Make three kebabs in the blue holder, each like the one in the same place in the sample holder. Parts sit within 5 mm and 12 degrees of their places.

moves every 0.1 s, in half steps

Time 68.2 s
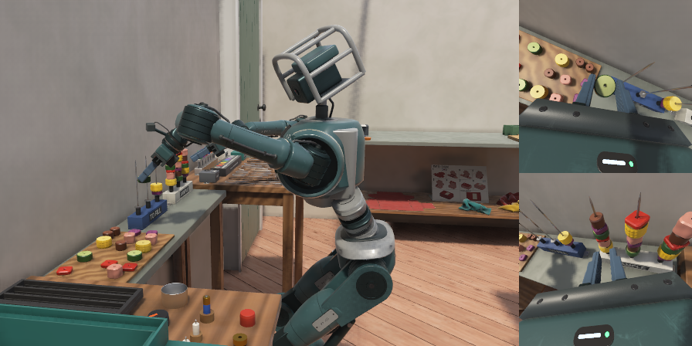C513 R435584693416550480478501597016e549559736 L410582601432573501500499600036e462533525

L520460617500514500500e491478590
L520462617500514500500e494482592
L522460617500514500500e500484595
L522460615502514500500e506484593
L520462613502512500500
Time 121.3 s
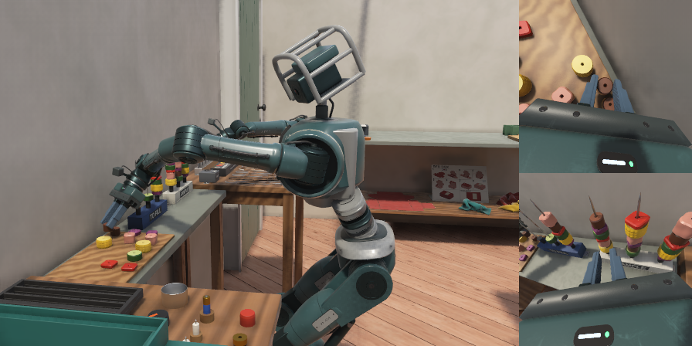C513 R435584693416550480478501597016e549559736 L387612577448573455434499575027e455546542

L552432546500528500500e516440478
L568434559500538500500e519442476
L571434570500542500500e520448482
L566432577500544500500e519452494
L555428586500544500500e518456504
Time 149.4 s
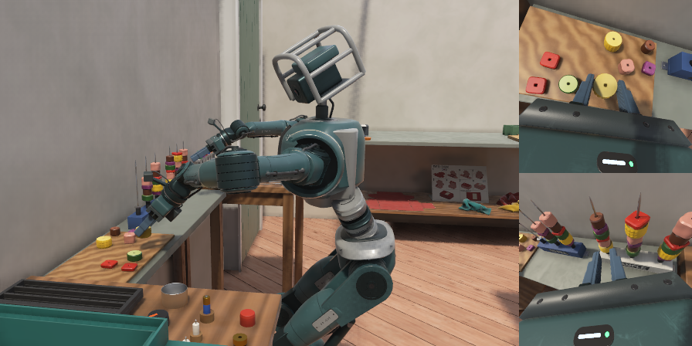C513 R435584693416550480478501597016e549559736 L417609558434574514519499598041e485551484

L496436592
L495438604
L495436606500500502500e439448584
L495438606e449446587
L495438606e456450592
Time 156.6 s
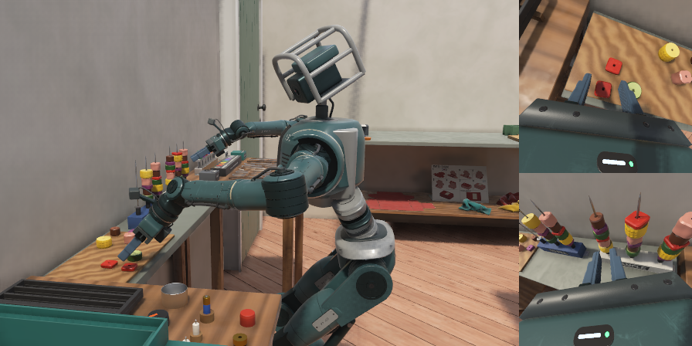C513 R435584693416550480478501597016e549559736 L415613522432573507510499600050e510562471

hold
hold
L500518502500500500497
L500536502500502500500
L500544502
L500536500500500500497
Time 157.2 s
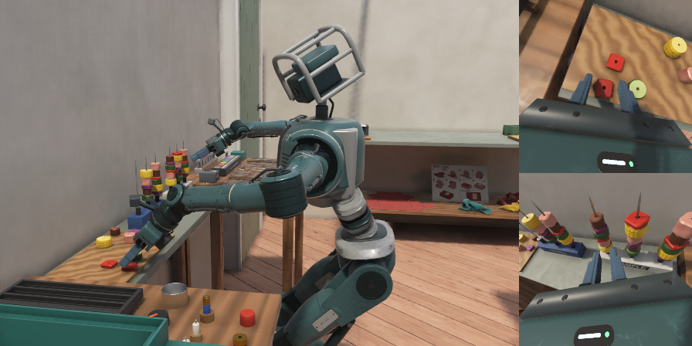C513 R435584693416550480478501597016e549559736 L415619523432573508510499599047e509562471

L500522500
L500508500500500502497
hold
hold
L500500500500500500497
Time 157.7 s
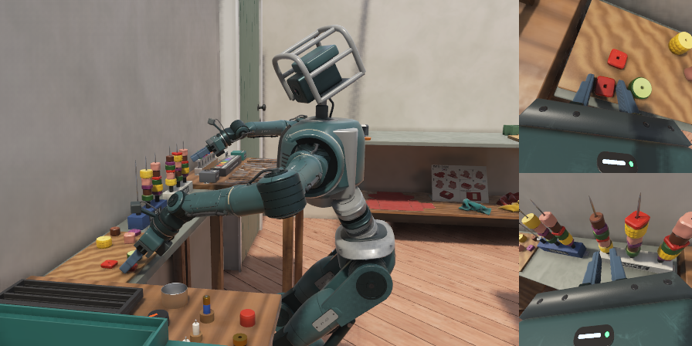C513 R435584693416550480478501597016e549559736 L415622523432573508510499599041e508562471

hold
L500500500500500500497
hold
L500500500500500500497
hold
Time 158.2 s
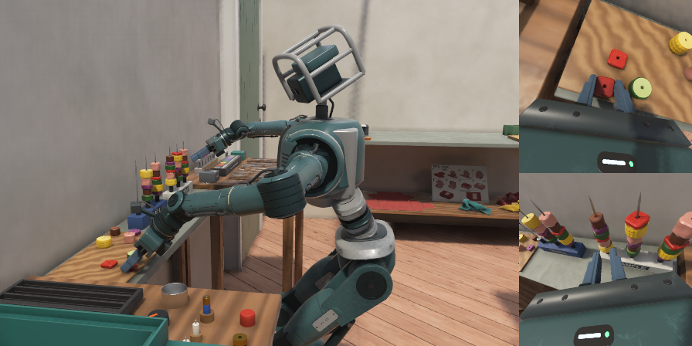C513 R435584693416550480478501597016e549559736 L415622523432573508510499599033e508562471

L500500500500500500497
hold
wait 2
L502476500
L502452504
L500436522500502500500
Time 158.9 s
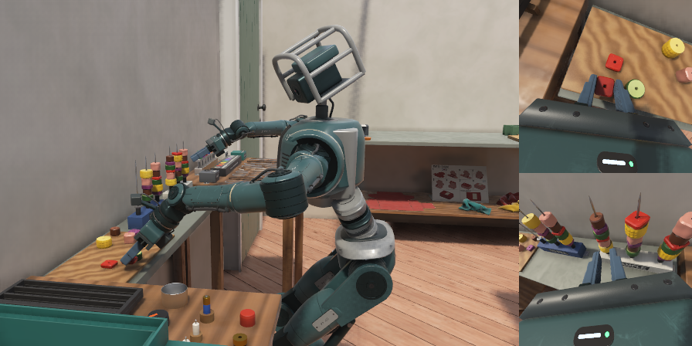C513 R435584693416550480478501597016e549559736 L416616523432573508510499599032e509562471

L499438544
L498444576
L498448600500502500500
L496450614
L496452614500502500500
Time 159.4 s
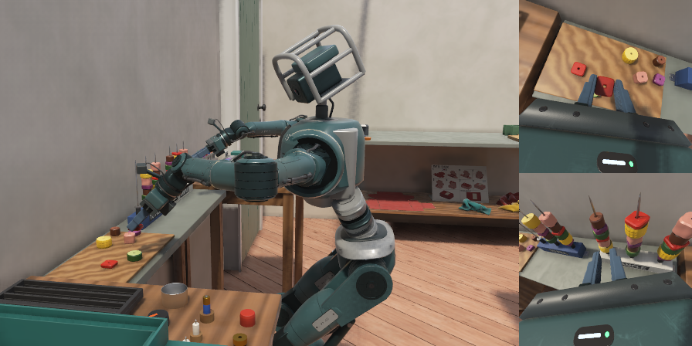C513 R435584693416550480478501597016e549559736 L415601546432573509512499599032e496555477

L498452616500502500500
L498452616500504500500e416448572
L498452614
L498450616500504500500
L498452616
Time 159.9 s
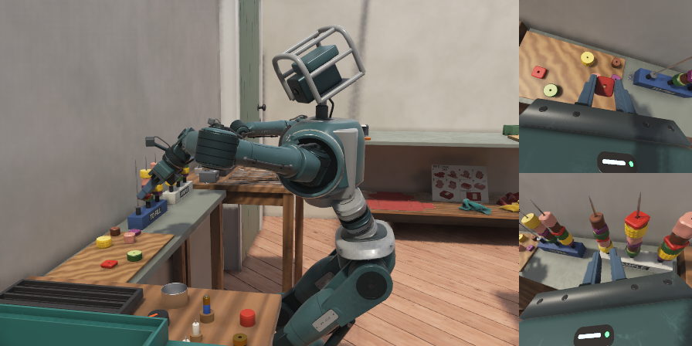C513 R435584693416550480478501597016e549559736 L415589576433573511515499599032e474543496

L498452614e446452597
L498452616502504500500e455454600
L498450616e463460601
L498452614500504500500e469466605
L500452615e477470606
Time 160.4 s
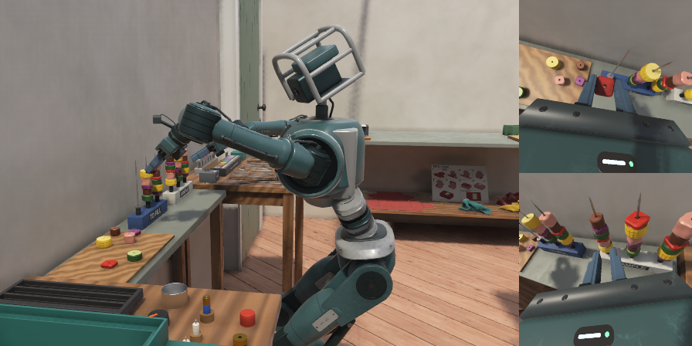C513 R435584693416550480478501597016e549559736 L414577606433573512517499599032e463532522

L500452611500504500500e487474603
L499456604e494478598
L499464582
L500476560502502502500
L498486536
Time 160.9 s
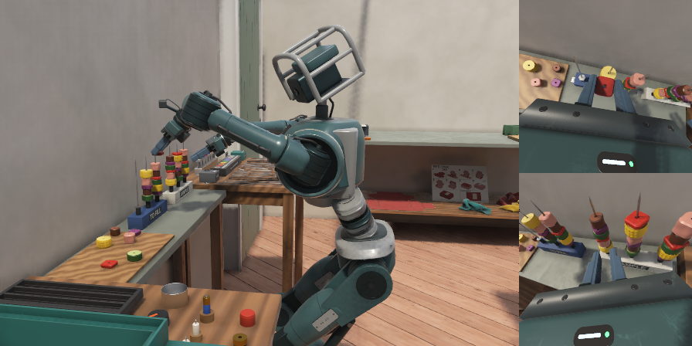C513 R435584693416550480478501597016e549559736 L415568628433573513519499598032e462527545

L498490522
L499494510
hold
L500500500
hold
hold
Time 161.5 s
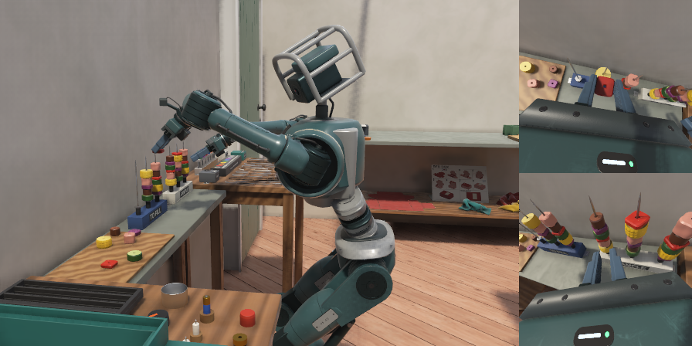C513 R435584693416550480478501597016e549559736 L414567630433573514519499598032e462527548

L486502503498500498500
L469504505
L457506508
L455504507500502500500
L463502506
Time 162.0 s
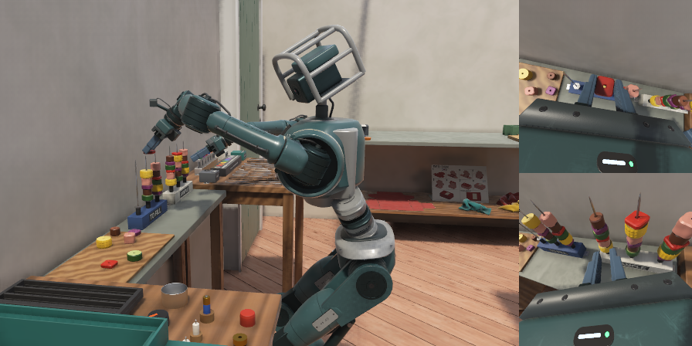C513 R435584693416550480478501597016e549559736 L406567632434574513519500598032e461529551

L476502503
L488506503
L496510502
L498516502
L500524500
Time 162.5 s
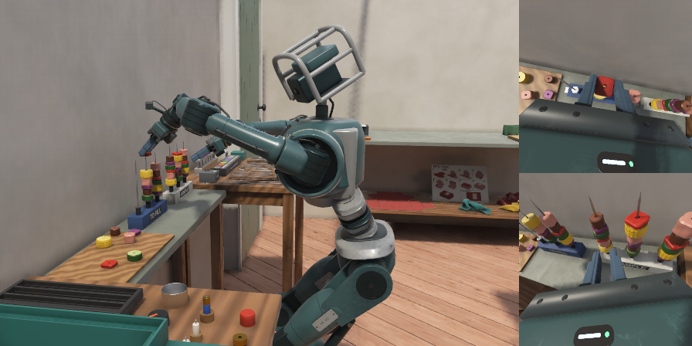C513 R435584693416550480478501597016e549559736 L403570632433573514519500598032e460531552

L500540500
L500552498
L500550500
L500538500
L500520500
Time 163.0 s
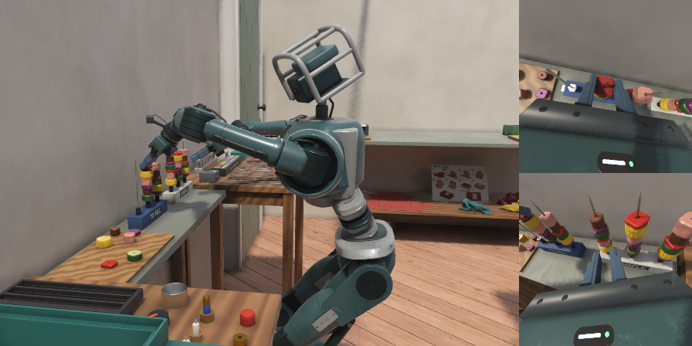C513 R435584693416550480478501597016e549559736 L403581632434573514520500598032e458536552

hold
hold
hold
L500498500500500500517
hold
hold
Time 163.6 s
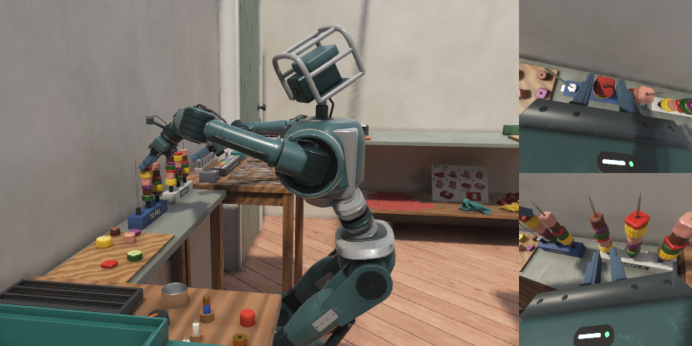C513 R435584693416550480478501597016e549559736 L403581632433573514520500598046e458536552

hold
L514500497
L537496494
L558494484
L567496471e510476467
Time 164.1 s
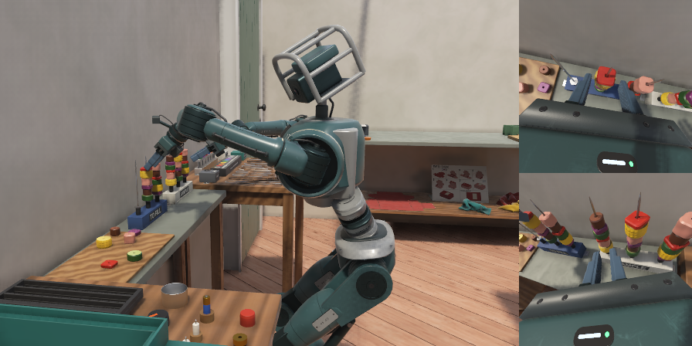C513 R435584693416550480478501597016e549559736 L410581631433573514520499598049e458534549

L555508452
L528526427500498500500
L504540404
L493550391
L490552384e517526393
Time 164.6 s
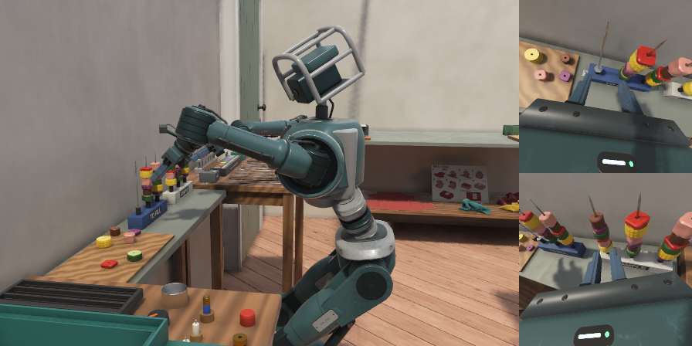C513 R435584693416550480478501597016e549559736 L417588610433573514519499598049e460535529

L490550382e527528394
L486552384e533534399
L478554387e538540403
L459554395e536540421
L437554409e528536445
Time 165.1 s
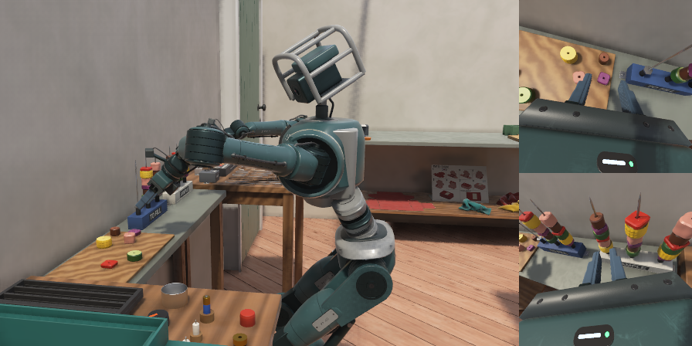C513 R435584693416550480478501597016e549559736 L411601581433573514519499598049e468544503

L420552421e518530466
L413546432
L421536445
L440526460
L459516472
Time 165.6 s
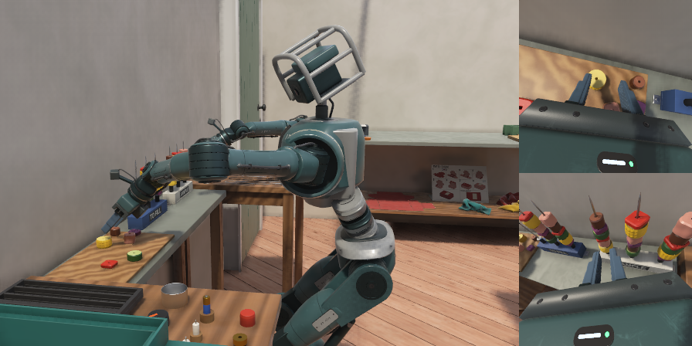C513 R435584693416550480478501597016e549559736 L391612565434574514519499598049e470551499

L474508483
L485504490
hold
hold
hold
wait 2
